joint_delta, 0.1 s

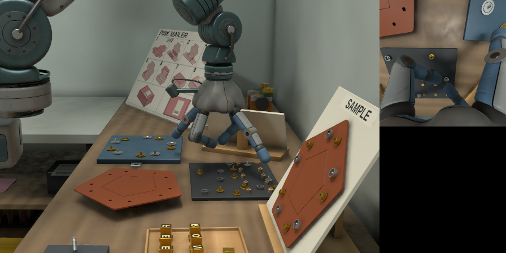R joints 51 -50 36 104 0 40 -21, 558 -131 46, 0 0 -100, 93 36 0, 13, tips 0 -16 128, 124 0 138, 0 16 128, -124 0 138. Torso joints 579. Base. Camera 81 -976 358, 42 87 -26, 90 -44 0

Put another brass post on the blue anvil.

R500531545445504504422501t500500500i500500500m500499500r500500500 B500500500
